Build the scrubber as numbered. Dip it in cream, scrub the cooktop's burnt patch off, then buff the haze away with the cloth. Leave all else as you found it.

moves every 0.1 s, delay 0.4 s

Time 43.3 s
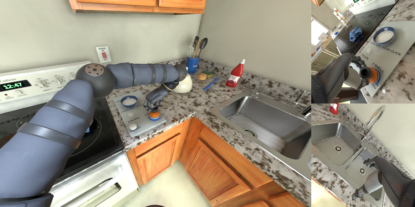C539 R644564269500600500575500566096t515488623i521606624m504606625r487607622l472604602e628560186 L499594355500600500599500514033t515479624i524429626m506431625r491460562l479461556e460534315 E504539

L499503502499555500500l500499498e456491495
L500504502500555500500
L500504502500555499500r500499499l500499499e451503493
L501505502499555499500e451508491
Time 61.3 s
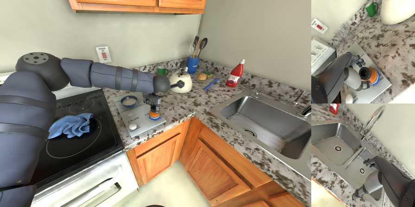C539 R644564269500600500575500566096t515488623i521606624m504606625r487607622l472604602e628560186 L499594357501600501546500411054t515488625i524419626m507419626r490460566l479461560e432527313 E504539

L500500499499447500500t500498500i500502500m500502500
L500501499499460500500t500495500i500505500m500505500
L500500500500479500500i500505500m500505500e513505499
L500499500500493500500t500495500i500506500m500506500
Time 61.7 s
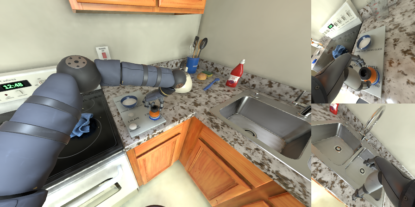C539 R644564269500600500575500566096t515488623i521606624m504606625r487607622l472604602e628560186 L499594357500600501596500472054t515488625i524419626m507419626r490460566l479461560e451529315 E504539

Lt500496500i500506500m500506500
L499500499500500500500t499496500i500506500m500506500
Lt499496500i500506500m500506500
Lt500497499i500502499m500502499
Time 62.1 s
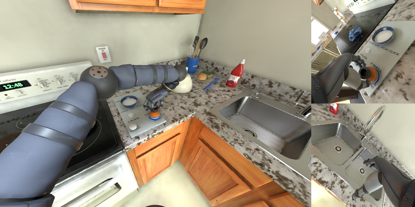C539 R644565269500600500575500566096t515488623i521606624m504606625r487607622l472604602e628560185 L499595357500600500598500521045t515483625i524424626m507424626r490460566l479461560e462536315 E504539

Lt502482496i499508498m499508497r500500498l500499498
Lt503468490i498515496m499514494r500500497l501500497
Lt504462486i498519494m499518493r500500497l501499497
L500500500r500500497l501499497
